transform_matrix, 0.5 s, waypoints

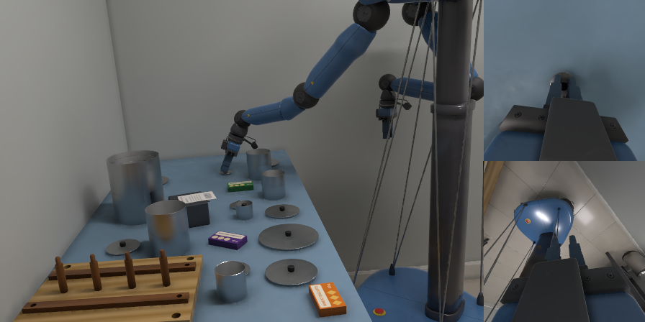R 193 -210 97, 0 0 -100, 5 -100 0, 21. L 703 279 26, 32 28 -91, 65 -76 0, 16. Base. Camera -558 1699 574, 61 -75 -27, -78 -62 -8
right matrix: 0.999 0.052 0.002 0.193 0.052 -0.999 0.002 -0.210 0.002 -0.002 -1.000 0.097; gripper: 0.021
left matrix: 0.687 0.653 0.320 0.703 0.591 -0.757 0.278 0.279 0.423 -0.002 -0.906 0.026; gripper: 0.016
base: 0.000 0.000 0.000

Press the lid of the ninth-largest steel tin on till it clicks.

left matrix: 0.682 0.658 0.319 0.654 0.596 -0.753 0.280 0.316 0.424 -0.001 -0.906 0.073; gripper: 0.000
